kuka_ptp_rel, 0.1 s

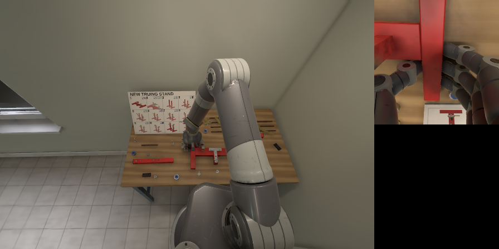R joints -22 59 9 109 -37 17 -46, 469 243 26, 0 0 -100, -19 98 0, 26, tips 0 -33 177, 30 16 176, 0 17 176, -30 17 177. Torso joints 974. Base. Camera 8 173 980, 54 12 -83, 22 -98 0

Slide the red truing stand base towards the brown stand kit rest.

PTP_REL {A1 0.14, A2 -0.06, A3 0.02, A4 0.06, A5 -0.03, A6 0.02, A7 -0.10}
GRIP(31.6)
SET_thumb({thumb_x 0.0, thumb_y -2.3, thumb_z 0.1})
SET_index({index_x 0.0, index_y 1.0, index_z 0.2})
SET_middle({middle_x 0.0, middle_y 1.9, middle_z 0.2})
SET_ring({ring_x 0.0, ring_y 1.9, ring_z 0.2})
